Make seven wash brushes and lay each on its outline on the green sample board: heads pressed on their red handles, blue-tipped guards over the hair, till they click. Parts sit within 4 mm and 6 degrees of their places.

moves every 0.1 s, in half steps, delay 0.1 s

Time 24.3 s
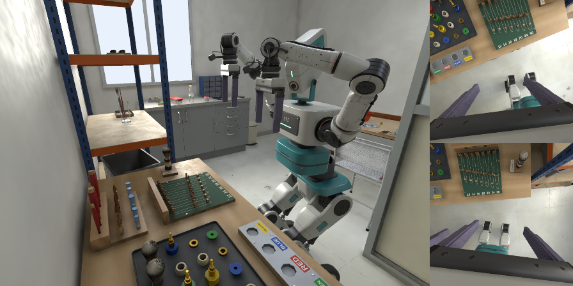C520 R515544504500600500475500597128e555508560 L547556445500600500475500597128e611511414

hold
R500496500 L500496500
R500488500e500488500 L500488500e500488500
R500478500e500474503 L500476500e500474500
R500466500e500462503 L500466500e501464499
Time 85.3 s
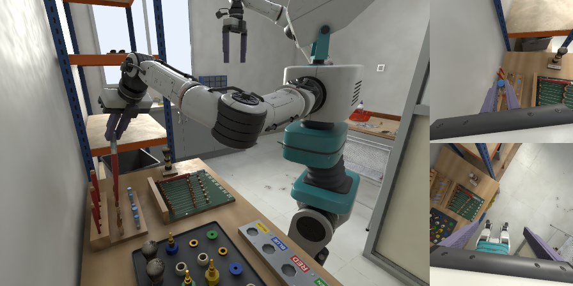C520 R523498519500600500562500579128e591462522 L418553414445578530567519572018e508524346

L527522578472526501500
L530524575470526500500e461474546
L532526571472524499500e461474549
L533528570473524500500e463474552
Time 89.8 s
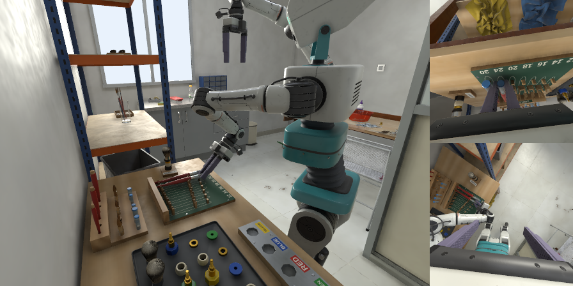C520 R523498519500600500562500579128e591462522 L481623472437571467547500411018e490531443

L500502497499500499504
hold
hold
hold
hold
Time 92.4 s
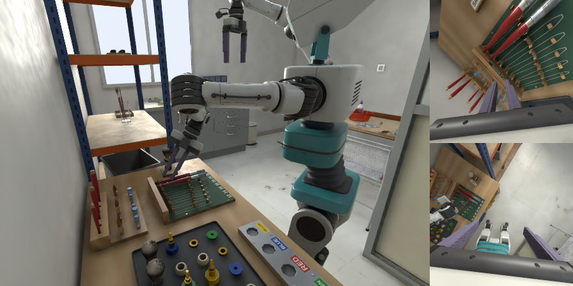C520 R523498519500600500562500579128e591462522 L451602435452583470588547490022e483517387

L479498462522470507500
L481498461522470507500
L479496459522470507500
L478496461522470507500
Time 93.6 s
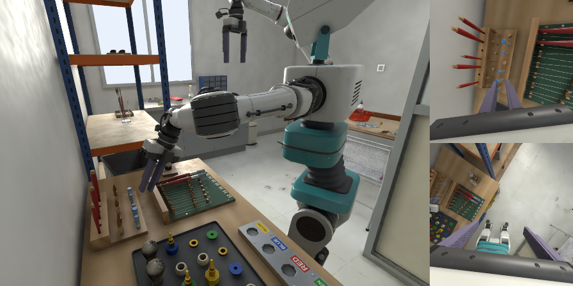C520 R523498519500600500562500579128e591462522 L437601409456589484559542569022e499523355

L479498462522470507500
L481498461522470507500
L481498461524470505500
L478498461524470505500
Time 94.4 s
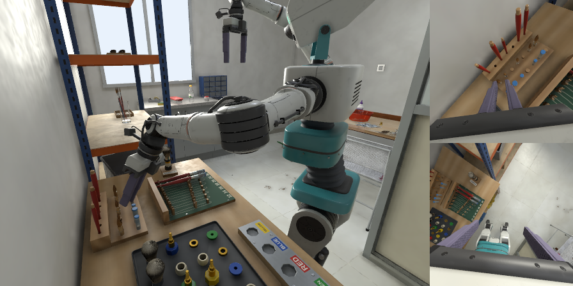C520 R523498519500600500562500579128e591462522 L428600392453588495516515598022e512526344

L476518476521472505500
L477520486515478505500
L483520494510486502500
L492512500504494502500
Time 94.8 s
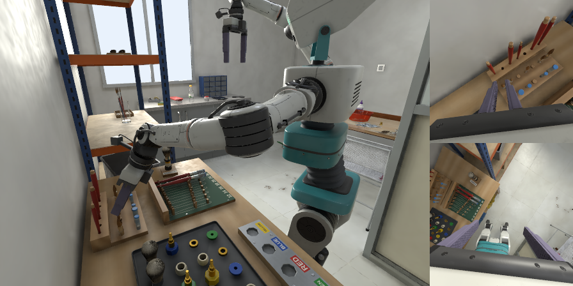C520 R523498519500600500562500579128e591462521 L423604387451587497497502600022e513528343

L497504500501498501500
hold
hold
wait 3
L500516500
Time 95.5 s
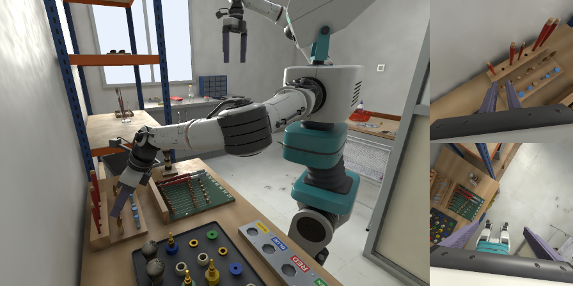C520 R523498519500600500562500579128e591462521 L422605387450587498495500600022e512528343

L500536500
L499552501
L500558500
L500552500
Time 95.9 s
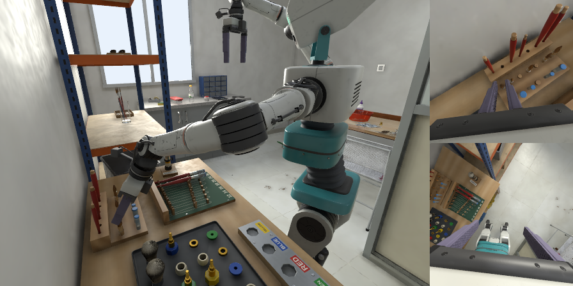C520 R523498519500600500562500579128e591462521 L422613387450587498495500600022e510527345

L500540500
L501524501
L500508500
hold
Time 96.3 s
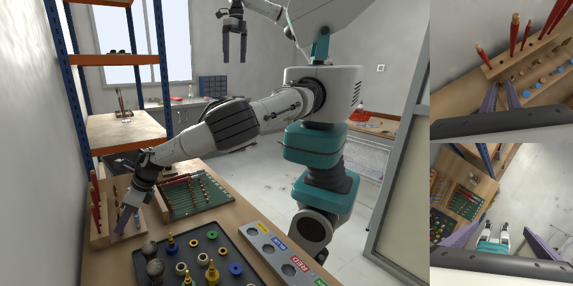C520 R523498519500600500562500579128e591462521 L422621387450587498495500600022e507527347

hold
L500500500500500500478
hold
hold
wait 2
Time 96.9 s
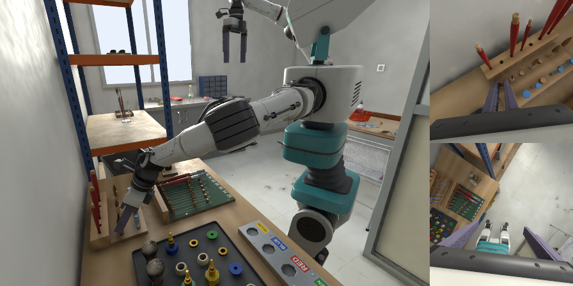C520 R523498519500600500562500579128e591462521 L422621387450587498495500600014e507527347

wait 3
L500484500
L500466500
L500440500
L498422504
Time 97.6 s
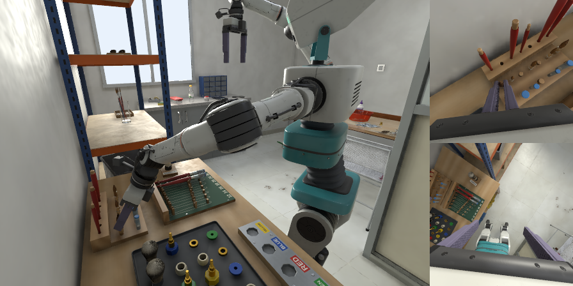C520 R523498519500600500562500579128e591462521 L422617387450587498495500600013e509527346

L491414514
L480418529500502500500
L468432551
L458444567
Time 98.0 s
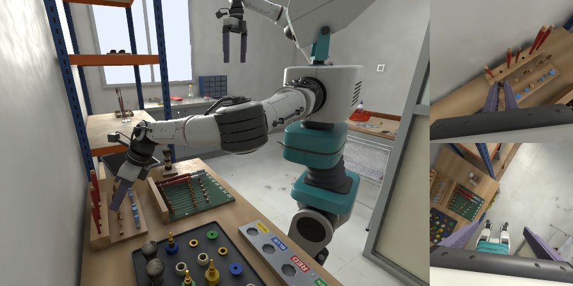C520 R523498519500600500562500579128e591462521 L420599391450587498496500600013e510527345

L454452574500502500500
L452454576e447474561
L451452574e449472563
L451452574500502503500e451472568
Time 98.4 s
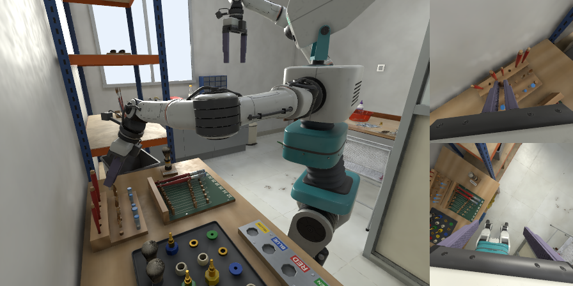C520 R522498519500600500562500579128e591462522 L410588406451587499497500600013e499522356

L451456571
L449458565500502500500
L443470541500502500500
L440484514
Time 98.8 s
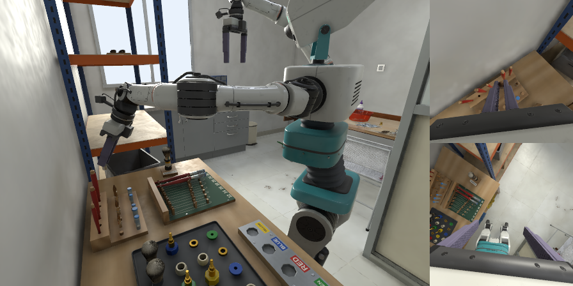C520 R523498519500600500562500579128e591462522 L399578422451587499499500600013e489517372

L449494495
L464500487
L481502491
hold
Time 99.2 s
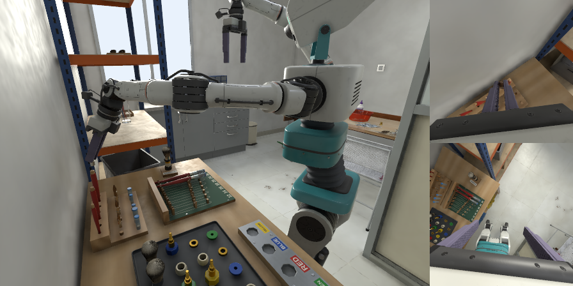C520 R523498519500600500562500579128e591462522 L388576422450587500499500600013e485517381

hold
hold
hold
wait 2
L500510500
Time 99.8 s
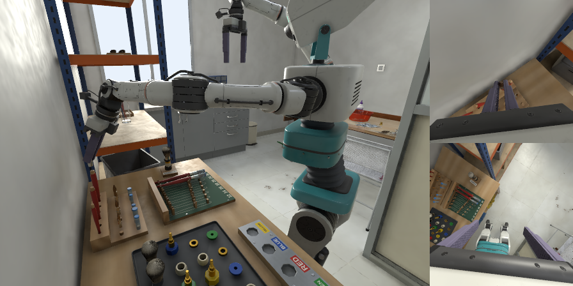C520 R523498519500600500562500579128e591462522 L388576422450587500499500600014e485517381

L500518500
L499520499
L500516497
L501514499
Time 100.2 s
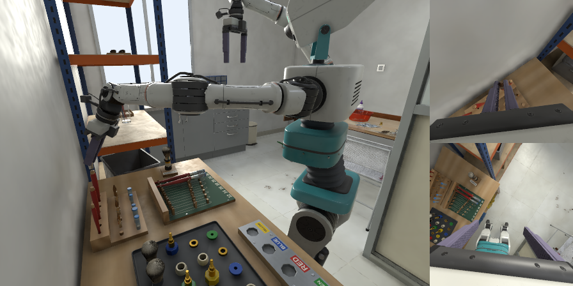C520 R523498519500600500562500579128e591462522 L387579422450587500499500600014e485518381

L501512501
L500514500
L500514500
L501514499
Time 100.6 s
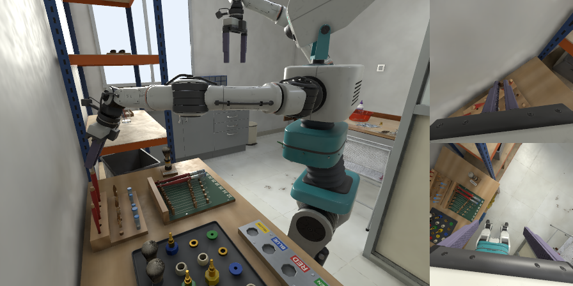C520 R523498519500600500562500579128e591462522 L387582422450586500499500600014e485519381

hold
hold
L502520496499500496500
L503530494499500493500
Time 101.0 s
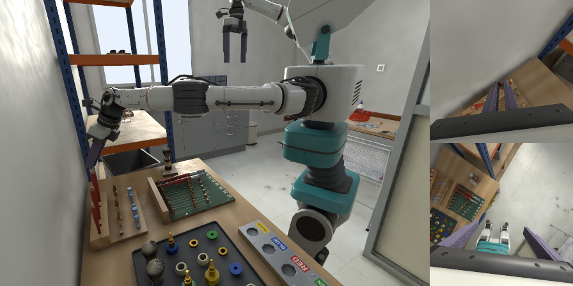C520 R523498519500600500562500579128e591462522 L388582422449586500499499600013e485519381

L502532496499500493500e498504510
L502538493e495500513
Le497502508
L503536492498500491500
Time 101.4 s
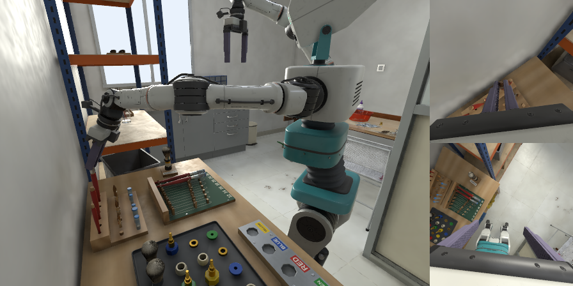C520 R524498519500600500562500579128e591462522 L388584422450586501499499600014e484519382

hold
hold
L503518497497500497500
L501508499499500499500
